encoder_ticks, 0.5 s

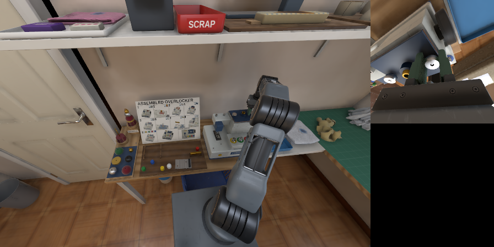R joints 35 39 68 0 73 -14, 514 -322 251, -1 0 -100, -36 -93 0, 25. Torso joints 521. Base. Camera 19 155 749, 68 -10 -73, -14 -99 0
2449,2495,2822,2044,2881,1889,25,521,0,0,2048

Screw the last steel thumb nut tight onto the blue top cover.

2447,2495,2822,2040,2877,2659,0,521,0,0,2048
